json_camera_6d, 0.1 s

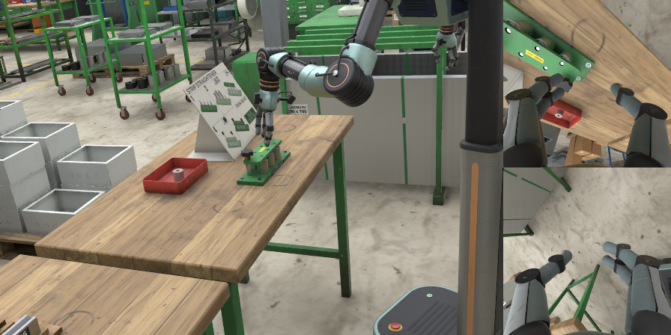R 792 -430 2403, 15 74 66, 54 50 -68, 45, tips 0 -31 145, 12 31 146, -12 30 147. L 39 -97 1764, -8 91 41, 16 41 -89, 70, tips 0 44 146, 12 -43 147, -12 -43 147. Base. Camera 722, -11 -92 -37
{"right": {"position": [0.792, -0.430, 2.403], "rotation": [0.826, -0.458, 0.328, 0.544, 0.497, -0.676], "gripper": 0.045, "thumb": [0.000, -0.031, 0.145], "index": [0.012, 0.031, 0.146], "middle": [-0.012, 0.030, 0.147]}, "left": {"position": [0.039, -0.097, 1.764], "rotation": [0.983, 0.007, 0.183, 0.164, 0.415, -0.895], "gripper": 0.070, "thumb": [0.000, 0.044, 0.146], "index": [0.012, -0.043, 0.147], "middle": [-0.012, -0.043, 0.147]}, "base": [0.000, 0.000, 0.000]}

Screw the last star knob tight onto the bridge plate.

{"right": {"position": [0.792, -0.430, 2.403], "rotation": [0.826, -0.458, 0.328, 0.543, 0.497, -0.677], "gripper": 0.045, "thumb": [0.000, -0.032, 0.145], "index": [0.012, 0.031, 0.146], "middle": [-0.012, 0.031, 0.147]}, "left": {"position": [0.073, -0.101, 1.733], "rotation": [0.970, 0.092, 0.225, 0.159, 0.458, -0.875], "gripper": 0.071, "thumb": [0.000, 0.044, 0.146], "index": [0.012, -0.043, 0.147], "middle": [-0.012, -0.043, 0.146]}, "base": [0.000, 0.000, 0.000]}
